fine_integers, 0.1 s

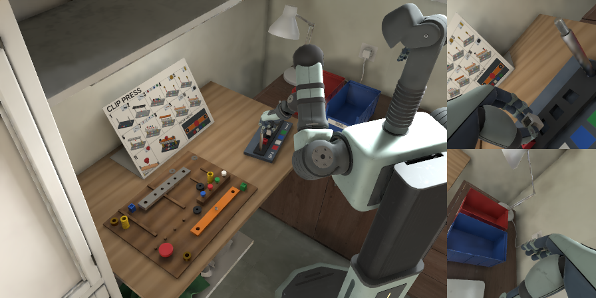R 428 -350 317, 0 0 -100, 100 0 0, 81, tips 13 -10 103, 18 89 104, 3 90 105, -11 90 102. L 512 144 70, 1 0 -100, -69 -73 -1, 13, tips 13 -25 104, 20 -51 105, 5 -50 105, -8 -37 47. Base. Camera -575 667 1091, 69 -21 -69, -30 -95 0
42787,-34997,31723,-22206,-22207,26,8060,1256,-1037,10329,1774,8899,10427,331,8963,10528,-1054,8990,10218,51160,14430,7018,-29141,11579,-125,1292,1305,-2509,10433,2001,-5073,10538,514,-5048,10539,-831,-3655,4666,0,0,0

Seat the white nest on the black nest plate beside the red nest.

42764,-34983,31732,-22211,-22212,37,8060,1251,-1032,10330,1776,8897,10428,329,8961,10529,-1056,8988,10219,51082,14395,5960,-29133,11586,-145,0,1431,-4136,9878,1818,-4201,10246,460,-4206,10146,-829,-3659,4659,7,0,1
